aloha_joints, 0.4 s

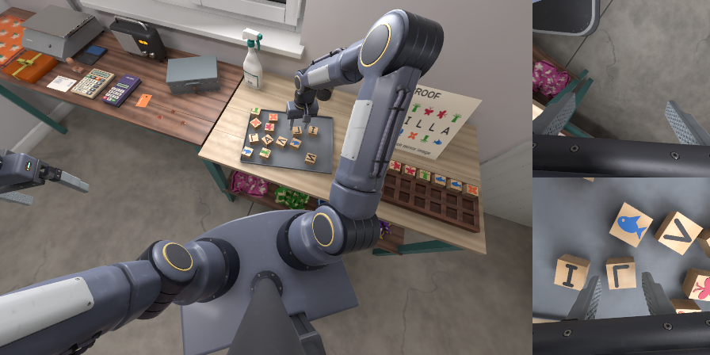R joints 4 42 -6 93 -23 45 16, 505 -273 57, 0 0 -100, 14 99 0, 49. L joints 26 -10 0 105 -18 76 -23, 289 412 294, 0 0 -100, 0 100 0, 110. Torso joints 427. Base. Head -14 66. Camera 30 -15 709, 39 -10 -91, -25 -97 0
[0.462, -0.168, 0.002, 1.828, -0.319, 1.334, -0.408, 1.00, 0.066, 0.728, -0.108, 1.618, -0.397, 0.785, 0.281, 0.45, 0.427, 0.000, 0.000, 0.000, -0.251, 1.150]

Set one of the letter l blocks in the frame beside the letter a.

[0.462, -0.169, 0.001, 1.828, -0.319, 1.334, -0.409, 1.00, 0.084, 0.781, -0.114, 1.614, -0.401, 0.731, 0.280, 0.45, 0.427, 0.000, 0.000, 0.000, -0.250, 1.150]
